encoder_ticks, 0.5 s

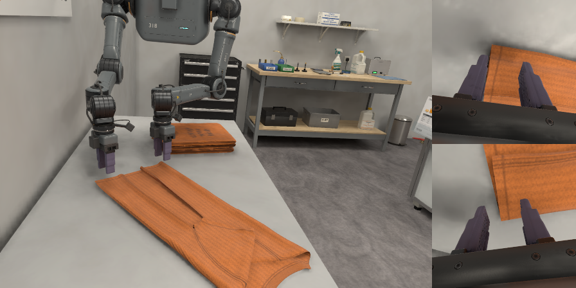R joints 29 -5 -9 56 -21 -84 75, 579 -114 859, 2 3 -100, 69 73 4, 45. L joints 12 -3 -42 82 58 -95 -59, 426 47 857, 2 3 -100, 69 73 4, 45. Torso joints 558. Base. Camera 1571 262 1344, -94 -1 -35, -4 100 8
2383,1994,1941,2690,1804,1088,2905,45,2186,2016,1566,2976,2703,971,1378,45,558,0,0,2048

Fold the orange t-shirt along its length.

2427,2003,1914,2544,1841,1210,2880,45,2158,1938,1646,2875,2642,1103,1377,45,558,0,0,2048
